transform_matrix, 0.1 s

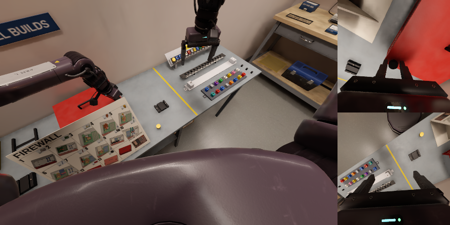R 536 -201 340, 0 0 -100, 0 100 0, 110. L 555 212 112, 14 -10 -98, 58 81 0, 34. Base. Camera 123 -10 666, 48 -8 -87, -17 -99 0
right matrix: -1.000 0.000 -0.002 0.536 0.000 1.000 -0.001 -0.201 0.002 -0.001 -1.000 0.340; gripper: 0.110
left matrix: -0.801 0.582 0.142 0.555 0.573 0.813 -0.100 0.212 -0.173 0.002 -0.985 0.112; gripper: 0.034
base: 0.000 0.000 0.000

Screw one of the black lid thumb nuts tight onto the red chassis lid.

right matrix: -1.000 0.000 -0.003 0.535 0.000 1.000 0.000 -0.201 0.003 0.000 -1.000 0.340
left matrix: -0.807 0.582 0.098 0.555 0.579 0.813 -0.066 0.212 -0.118 0.003 -0.993 0.113
